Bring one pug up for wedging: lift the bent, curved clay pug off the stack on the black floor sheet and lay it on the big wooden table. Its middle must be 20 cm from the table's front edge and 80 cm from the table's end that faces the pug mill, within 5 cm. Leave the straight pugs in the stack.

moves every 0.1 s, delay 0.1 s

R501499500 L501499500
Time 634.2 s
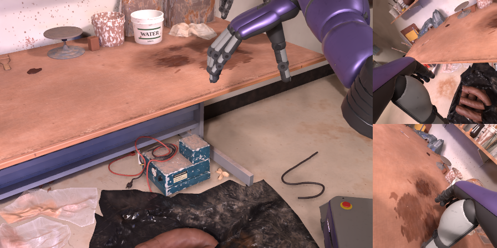C530 R567629705500600500401500516168t526482716i537682718m507683719r478684713l451681680e683630748 L548625534500600500599500484168t526519716i537318718m507317719r478316713l451319680e591582410

L501499500
L501500500e498509503
L502502500e497514505
L502504500e496519507
R502498499 L501505500e496519507
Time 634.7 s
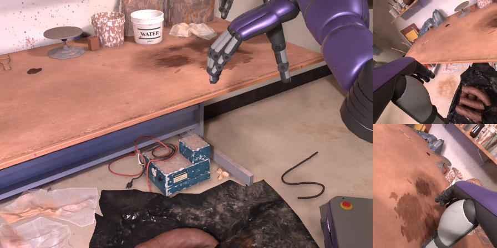C530 R566629705500600500401500516168t526482716i537682718m507683719r478684713l451681680e683630748 L548625534500600500599500484168t526519716i537318718m507317719r478316713l451319680e591584410

L501505500e496518507
Re488506496 L501506500e496518505
Re488507496 L501507500e496520505
Re487508496 L501509500e496522506
Re486508496 L502510500e496523506
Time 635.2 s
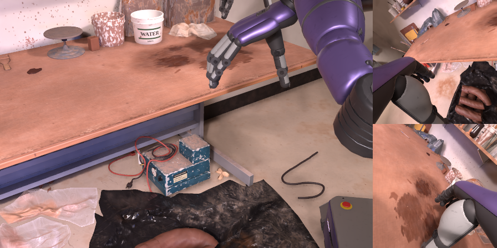C530 R567629705500600500401500516168t526482716i537682718m507683719r478684713l451681680e681632748 L548629534500600500599500484168t526519716i537318718m507317719r478316713l451319680e589592412

R501498500e485509496 L502511500e496523506
Re485509496 L501511500e496524506
Re485510496 L501512500e495525506
Re484510496 L501513500e495526506
Re484510496 L501515500e495527506
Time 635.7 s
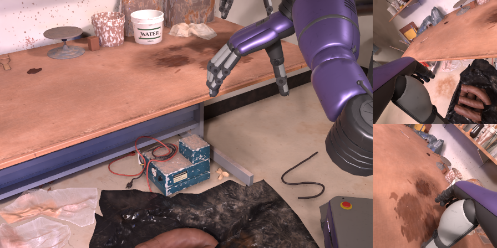C530 R567629705500600500401500516168t526482716i537682718m507683719r478684713l451681680e676636748 L548636534500600500599500484168t526519716i537318718m507317719r478316713l451319680e588603413

R501498500e484510496 L501516500e495528506
Re483511496 L501516500e495529506
Re482511496 L501516500e494529506
Re482511496 L501517501e494530506
Re482511496 L501517500e494530507
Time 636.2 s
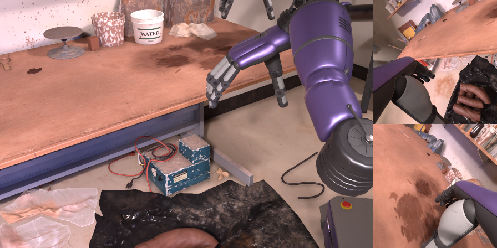C530 R567629705500600500401500516168t526482716i537682718m507683719r478684713l451681680e670641747 L548646534500600500599500484168t526519716i537318718m507317719r478316713l451319680e585616415

Re482511496 L501517500e494530506
Re482511496 L501519500e494531506
Re482511496 L501519500e494532506
Re485508499 L502519500e494532506
Re490503502 L502518500e494531506
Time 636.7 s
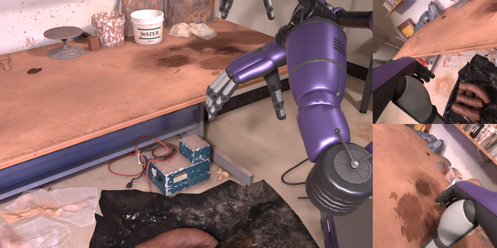C530 R567629705500600500401500516168t526482716i537682718m507683719r478684713l451681680e663645747 L548657534500600500599500484168t526519716i537318718m507317719r478316713l451319680e582631417

Re493501504 L501519500e494531507
Re494502504 L501519500e494531506
Re494503504 L501520500e494532507
Re495503504 L501518501e494531507
Re495503504 L501517500e494530506
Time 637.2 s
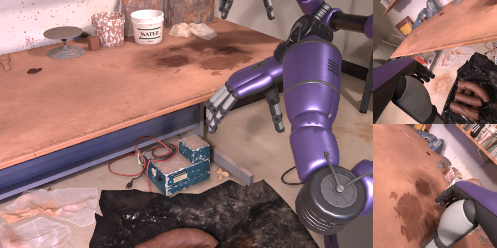C530 R567629705501600501401501516168t526482716i537682718m507683719r478684713l451681680e660645750 L548668534500600500599500484168t526519716i537318718m507317719r478316713l451319680e579646420

Re495504503 L501517500e494530506
Re495505503 L501518500e495531506
Re495504502 L501517500e495528505
Re495504502 L501517500e495525504
Re495505502 L501516500e495523502
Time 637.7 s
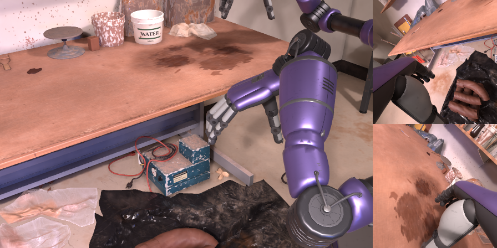C530 R567629705501600501401501516168t526481716i537682718m507683719r478684713l451681680e659644753 L548678534500600500599501484168t526519716i537318718m507317719r478316713l451319680e575660422

Re495505501 L501516500e496520501
Re496505501 L501514500e496517500
Re496505501 L501513500e496516499
R501500500e496505501 L501513500e497516498
Re495505500 L501512500e497515498
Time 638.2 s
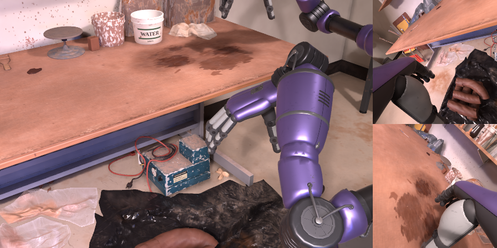C530 R567629705501600500401500516168t526481716i537682718m507683719r478684713l451681680e658644755 L548686534500600500599500484168t526519716i537318718m507317719r478316713l451319680e572668423

Re495505500 L502511500e498514498
Re495505500 L502510500e498514499
Re496505500 L501509500e498513499
R501500500e496505499 L501508500e498512498
L501506500e499511498
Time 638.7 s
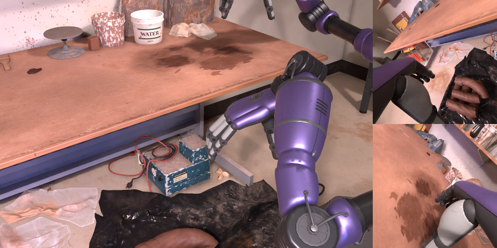C530 R567629705500600500401500516168t526482716i537682718m507683719r478684713l451681680e658644755 L548692534500600500599500484168t526519716i537318718m507317719r478316713l451319680e570674423

R501500500 L501505500e499510498
R501500499e496504499 L501504500e500509498
L501504500e500509498
L501501500
R501500500 L501501500
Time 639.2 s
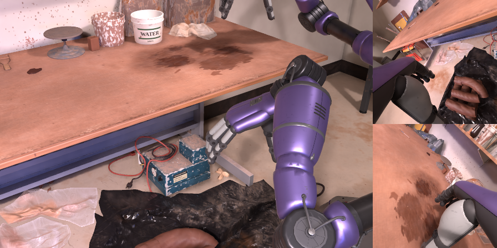C530 R567629705500600500401500516168t526481716i537682718m507683719r478684713l451681680e657644756 L548695534500600500599500484168t526519716i537318718m507317719r478316713l451319680e569676422

L501500500
hold
hold
hold
L497508505500503500500t500492501i500508501m500508500r500508500l500506503e503501491
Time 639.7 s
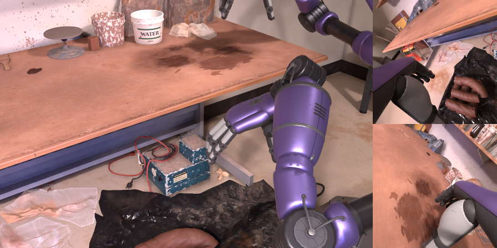C530 R567629705500600500401500516168t526481716i537682718m507683719r478684713l451681680e657644756 L548695534500600500599500484168t526519716i537318718m507317719r478316713l451319680e569676422

L492517510500507500500t500489501i500512501m500512500r500512500l500509505e506496484
L488525513500509500500t500488501i500513500m500512500r500512500l500507504e508495479
L486530516501511500500t500487500i500511500m500512500r500512500l500505502e508504483
L484536519502513501500t499493500i500505500m500503500r500507500l501506503e509520486
L481543522503515501500t500492501i500504501m500502500r500507500l500506503e510531490
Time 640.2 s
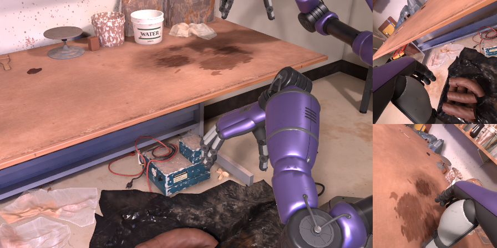C530 R567629705500600500401500516168t526481716i537682718m507683719r478684713l451681680e657645756 L542707540501600497595498468141t527501718i537335719m507333719r478333713l452332686e571672417

L480545523503516501500t500497500i500503500m500503500r500503500l499503501e510534493
L480545523503515502500t500497500i500504500m500505500r500504500l500503501e509533495
L479545523504515502500m500505500e509533497
L479546523504515502500t500496500m500502500e508532500
L480546523504514502500t500485501i500507501m500504500e507530503
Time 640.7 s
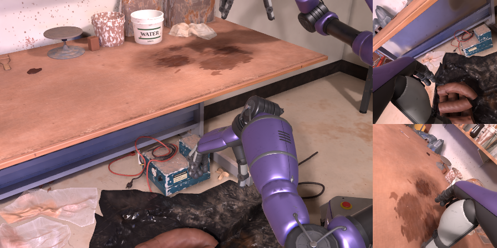C530 R567629705500600500401500516168t526481716i537682718m507683719r478684713l451681680e657645756 L530732553502600497580496440131t526496718i537340720m507338719r478339713l453341690e573685417

L481545523504514503500t500497500i500501500m500501500e507532506
L480545522504514503500t500505500i500499500m500501500e507537511
L480546522504514503500i500496499
L480547522504513503500
L480546522503513503500
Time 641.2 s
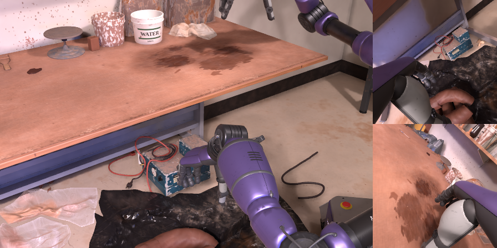C530 R566629705500600500401500516168t526482716i537682718m507683719r478684713l451681680e657645756 L519757566503600497558496419129t526496718i537340720m507340719r478339713l453341690e574697424

L481546522503513503500
L481547522503513503500e501522525
L481548521503512503500e501521528
L481547520503512503500
L482547520503512503500
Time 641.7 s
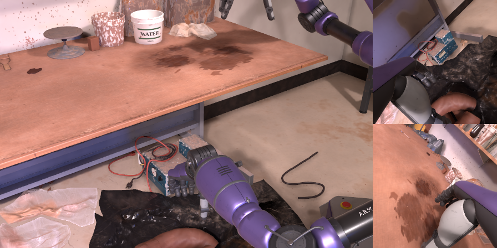C530 R567629705500600500401500516168t526481716i537682718m507683719r478684713l451681680e657645756 L508783578503600498533497406130t526496718i537340719m507340719r478339713l453341690e572706439

L482548519503511504500
L485546517502509504500
L487542515502507504500
L490536512501505504500e506516534
L493531508501504504500e505512528
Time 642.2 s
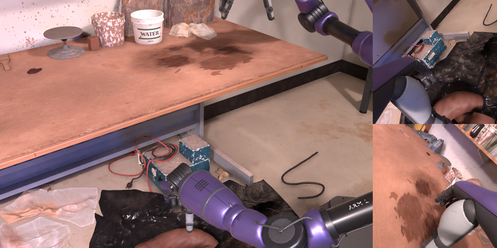C530 R567629705500600500401500516168t526481716i537682718m507683719r478684713l451681680e657645756 L500807587503600499512499401130t526496718i537340719m507340719r478339713l453341690e572715460

L496523505501502504500e503507519
L498516502
L499507500
hold
hold
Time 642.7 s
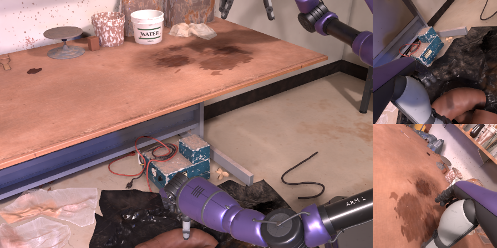C530 R567629705500600500401500516168t526481716i537682718m507683719r478684713l451681680e657645756 L498817589501600500509500400130t526496718i537340719m507340719r478339713l453341690e573717468

hold
hold
hold
hold
L501498499
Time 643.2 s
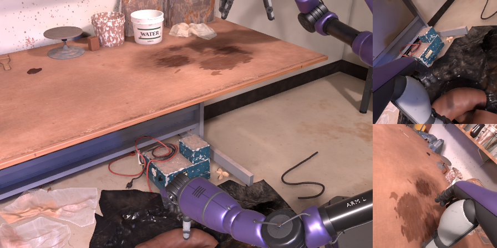C530 R567629705500600500401500516168t526481716i537682718m507683719r478684713l451681680e657645756 L498817589500600500509500400130t526496718i537340719m507340719r478339713l453341690e573717467

L502498499
hold
hold
hold
L500510500t500497499i500506500m500505500r500505500l499505501
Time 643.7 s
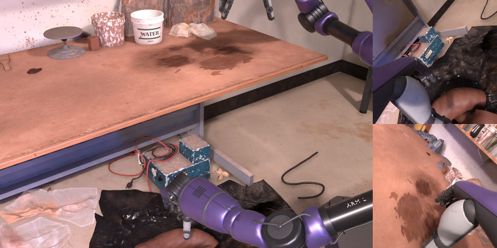C530 R567629705500600500401500516168t526481716i537682718m507683719r478684713l451681680e657645756 L498817589500600500509500400130t526496718i537340719m507340719r478339713l453341690e573718466

L499523500500501500500
L500537499t500496500i500506500m500505500r500505500l499504500
L500540500t500494500i500506500m500505500r500505500
L501536500t500494500i500506500m500505500r500505500
L501530500i500506500m500505500r500505500
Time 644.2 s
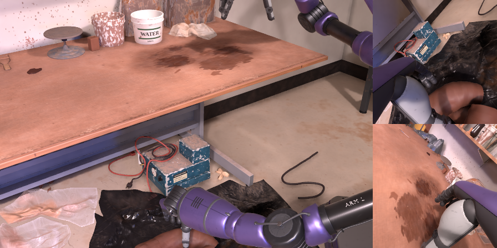C530 R567629705500600500401500516168t526481716i537682718m507683719r478684713l451681680e657645756 L498833589502600500507500400116t527490718i536349719m507347719r478346713l454353694e577723475

L500523500t500495500i500506500m500505500r500505500e508507525
L501517499t500495500i500505500m500505500r500505500
L501507499t500494500i500505500m500505500r500505500l498489497
Lt500495500i500505500m500505500r500505500
Lt500495500i500505500m500505500r500505500
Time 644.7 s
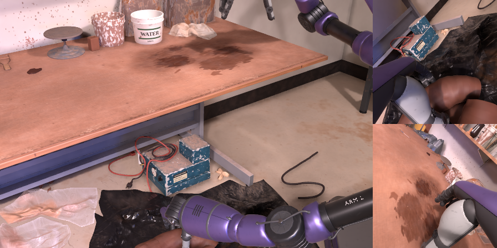C530 R567629705500600500401500516168t526481716i537682718m507683719r478684713l451681680e657645756 L497843589500600501508501400100t527482717i536357719m507354719r478354713l453349693e579726482

Lt500495500i500505500m500505500r500505500l499496499
Li500505500m500501500r500505500
Lt499500500i500505500r500505500
Lr500505500
Lt500489500m500503500r500501500l500501500
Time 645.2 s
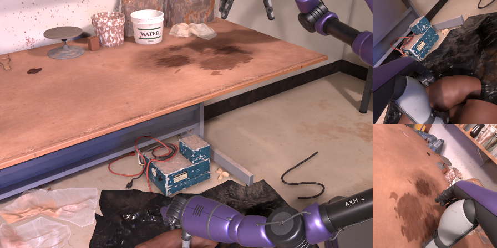C530 R567629705500600500401500516168t526481716i537682718m507683719r478684713l451681680e657645756 L497843589500600501508501400097t526481717i536361719m507354719r478362713l452343691e579727481

Lt501477498i500511499m500506499
Lt502467496i500516498m500509498l500502501
L501500499t502468496i500517498m500510498r499500500l500502501
Lt502468496i499519498m500509499r500502500
Li499520498m500507500l501500500
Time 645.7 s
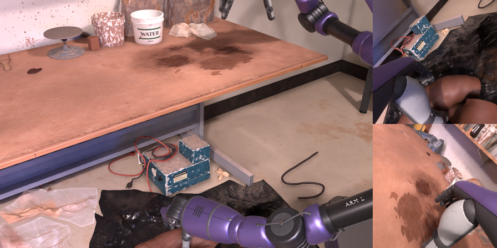C530 R567629705500600500401500516168t526481716i537682718m507683719r478684713l451681680e657645756 L497843588500600501508501400091t527477717i537360719m507359718r478363713l452345692e580727480

Lt502469496m500506500r500503500l500499500
hold
hold
Lt502468496
L502499500
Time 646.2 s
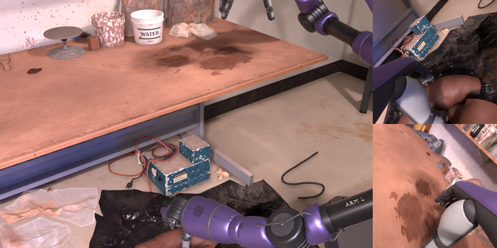C530 R567629705500600500401500516168t526481716i537682718m507683719r478684713l451681680e657645756 L497843589500600501508501400090t527476717i537360719m507360718r478364713l452347692e580727480

L503497501i499521498
L504493503m500506499
L505488504
L506481505m500507499r500503500
L506471505t503468495i500522497r501505499
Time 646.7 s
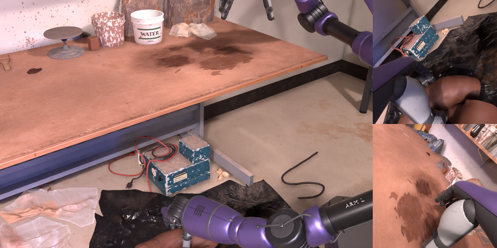C530 R566629705500600500401500516168t526481716i537682718m507683719r478684713l451681680e657645756 L498842588500600500508500400090t525475718i536360720m507360719r478363713l452347692e579727478

L504462506m500508499
L500456506i500523497
L499448505t501467495e490485503
L500456504e491487505
L500466504e493491509
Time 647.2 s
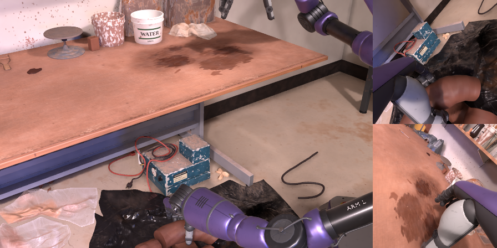C530 R566629705500600500401500516168t526482716i537682718m507683719r478684713l451681680e657644756 L501829590499600500508500400089t527476718i537360720m507361719r478365713l452347692e577724470

L500480502e495496513
Le497497513
Le498498514
Le499498513
Le499500511
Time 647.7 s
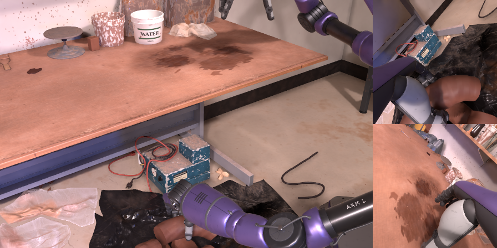C530 R566629705500600500401500516168t526481716i537682718m507683719r478684713l451681680e657644756 L500825590500600501508501400089t527476718i537360720m507361719r478365713l452347692e576722469

Le499499512
Le499499511
Le498498511
Le498497512
L501488500498500501500e497497511
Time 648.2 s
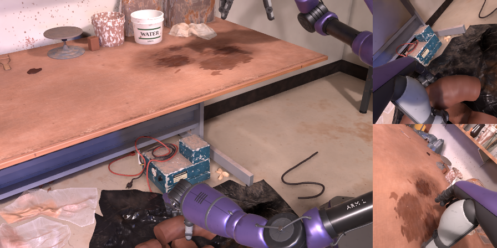C530 R566629705500600500401500516168t526481716i537682718m507683719r478684713l451681680e657645756 L500825591500600501508501400089t527476718i537360720m507361719r478365713l452347692e576722469

Le498498512
Le499499511
Le499499510
L500486500500500500500e499498510
L501479499e497496505
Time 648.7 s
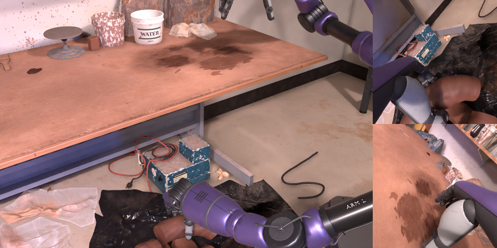C530 R566629705500600500401500516168t526481716i537682718m507683719r478684713l451681680e657645756 L501824591500600500508500400089t527476718i537360720m507361719r478365713l452347692e576722470

L502470498e495493498
Re498502499 L503459497500499501500e494489491
L504451495e493485487
L506442491500498500500e492482481
L509438487500498499500e492481476
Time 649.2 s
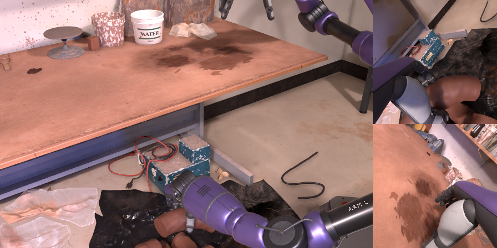C530 R566629705500600500401500516168t526481716i537682718m507683719r478684713l451681680e657644756 L502810589498600501509502400089t527476718i537360720m507361719r478365713l452347692e574718461

L512437483500498498500e493480474
L513437482500497498500e494479475
L513437481499496498500e495478476
L514438480499496498500e496478477
L515439478499496498500e497478477
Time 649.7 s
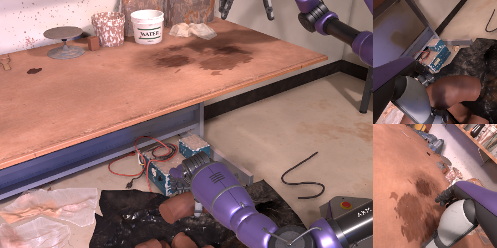C530 R566629705500600500401500516168t526481716i537682718m507683719r478684713l451681680e657644756 L509782580497600504517504402089t527476718i537360720m507361719r478365713l452347692e572708441

L516440478499496497500e498478478
L516440478499495497500e499477480
L516440479498493497500e499477481
L515439479498490498500e499476482
L515439480498489498500e499476483
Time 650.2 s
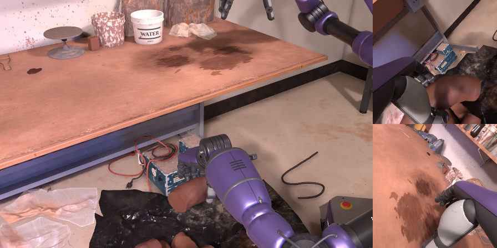C530 R566629705500600500401500516168t526481716i537682718m507683719r478684713l451681680e657644756 L518755568496600506529507405089t527476718i537360720m507361719r478365713l452347692e574697422

L515438481498490498500e499475486
L513437482498491498500r500504500e497473490
L511435484498493498500e495473495
L510435487498495498500m500507498e494473498
L508435489498496499500t501466494i499522497r500504499e493471501
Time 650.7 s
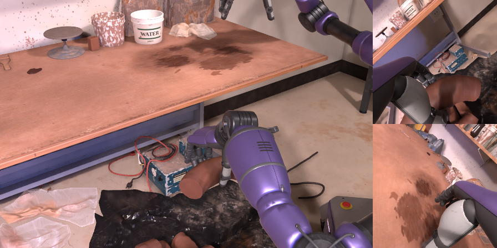C530 R566630705500600500401500516168t526481716i537682718m507683719r478684713l451681680e657644756 L526727559495600507547509412089t527476718i537361720m507362719r478366713l452347692e576685410

L507433491498496499500e491470505
L504432492498496499500e490470508
L503432494498496499500e490470509
L501431497498496499500e489469513
L499430501498496500500e488468517
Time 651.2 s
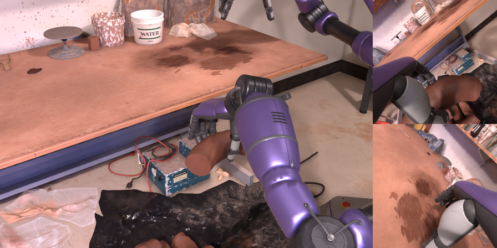C530 R566630705501600500401500516168t526481716i537682718m507683719r478684713l451681680e657644756 L530697555495600508554509416089t528476718i537361720m507362719r478366713l452347692e575670409

L495431507499497500500e487467522
R502498500 L492433512499497500500e486467527
L487436517499496500500e485469533
L484439523499495501500e485472538
L480445530499495502500e486473542
